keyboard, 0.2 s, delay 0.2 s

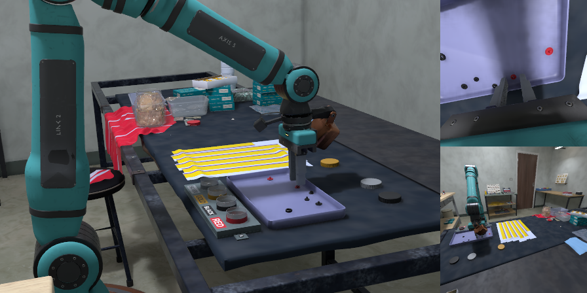R 160 435 1255, 0 100 0, -28 0 96, 26. Camera 464, -1 27 96, 100 5 0

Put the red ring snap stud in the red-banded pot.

> a1
